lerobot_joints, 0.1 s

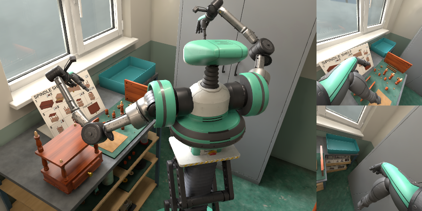R joints 113 37 -74 79 -103 94 -140, 557 -168 570, 0 0 -100, 100 0 0, 96, tips 15 -12 123, 21 106 124, 4 106 125, -13 107 122, -28 104 102. L joints 5 58 42 88 87 -93 16, 408 520 388, 12 -65 -75, -96 -26 6, 96, tips 15 12 123, 23 -102 126, 6 -106 126, -10 -40 66, -21 -39 59. Torso joints 366. Base. Camera -864 442 1112, 80 -21 -57, -23 -97 3
{"right_j1.pos": 113.0, "right_j2.pos": 36.9, "right_j3.pos": -73.7, "right_j4.pos": 79.2, "right_j5.pos": -103.1, "right_j6.pos": 94.3, "right_j7.pos": -139.8, "right_grip.pos": 100, "right_thumb_x.pos": 15.0, "right_thumb_y.pos": -12.0, "right_thumb_z.pos": 123.1, "right_index_x.pos": 21.1, "right_index_y.pos": 105.6, "right_index_z.pos": 124.2, "right_middle_x.pos": 4.0, "right_middle_y.pos": 106.3, "right_middle_z.pos": 125.3, "right_ring_x.pos": -12.5, "right_ring_y.pos": 106.7, "right_ring_z.pos": 121.6, "right_little_x.pos": -28.1, "right_little_y.pos": 104.4, "right_little_z.pos": 102.2, "left_j1.pos": 5.1, "left_j2.pos": 57.6, "left_j3.pos": 42.5, "left_j4.pos": 88.5, "left_j5.pos": 86.5, "left_j6.pos": -92.6, "left_j7.pos": 16.4, "left_grip.pos": 100, "left_thumb_x.pos": 14.9, "left_thumb_y.pos": 12.0, "left_thumb_z.pos": 122.7, "left_index_x.pos": 23.1, "left_index_y.pos": -101.7, "left_index_z.pos": 125.6, "left_middle_x.pos": 6.2, "left_middle_y.pos": -106.3, "left_middle_z.pos": 125.6, "left_ring_x.pos": -9.9, "left_ring_y.pos": -40.4, "left_ring_z.pos": 65.9, "left_little_x.pos": -21.1, "left_little_y.pos": -39.3, "left_little_z.pos": 59.5, "t1.pos": 365.7, "forward.pos": 0.0, "left.pos": 0.0, "turn_left.pos": 0.0}

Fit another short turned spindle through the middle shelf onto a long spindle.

{"right_j1.pos": 113.2, "right_j2.pos": 36.8, "right_j3.pos": -73.7, "right_j4.pos": 79.7, "right_j5.pos": -103.1, "right_j6.pos": 94.6, "right_j7.pos": -139.3, "right_grip.pos": 100, "right_thumb_x.pos": 14.9, "right_thumb_y.pos": -12.0, "right_thumb_z.pos": 123.1, "right_index_x.pos": 21.1, "right_index_y.pos": 105.6, "right_index_z.pos": 124.3, "right_middle_x.pos": 3.9, "right_middle_y.pos": 106.3, "right_middle_z.pos": 125.3, "right_ring_x.pos": -12.6, "right_ring_y.pos": 106.7, "right_ring_z.pos": 121.6, "right_little_x.pos": -28.2, "right_little_y.pos": 104.3, "right_little_z.pos": 102.2, "left_j1.pos": 4.9, "left_j2.pos": 57.4, "left_j3.pos": 43.0, "left_j4.pos": 88.2, "left_j5.pos": 86.5, "left_j6.pos": -92.9, "left_j7.pos": 16.1, "left_grip.pos": 100, "left_thumb_x.pos": 15.0, "left_thumb_y.pos": 12.1, "left_thumb_z.pos": 122.7, "left_index_x.pos": 23.3, "left_index_y.pos": -105.7, "left_index_z.pos": 123.9, "left_middle_x.pos": 6.0, "left_middle_y.pos": -106.2, "left_middle_z.pos": 125.8, "left_ring_x.pos": -10.1, "left_ring_y.pos": -40.6, "left_ring_z.pos": 65.8, "left_little_x.pos": -21.6, "left_little_y.pos": -39.3, "left_little_z.pos": 59.7, "t1.pos": 365.7, "forward.pos": 16.8, "left.pos": -52.6, "turn_left.pos": -4.3}
